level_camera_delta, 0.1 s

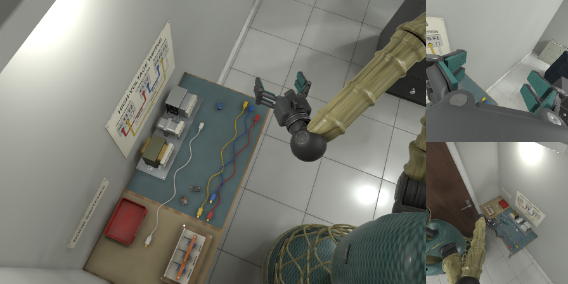R 211 822 516, -21 27 94, 98 5 20, 112. Camera 1229, 3 93 37, 100 -3 0

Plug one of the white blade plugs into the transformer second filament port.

R473542470491489496500
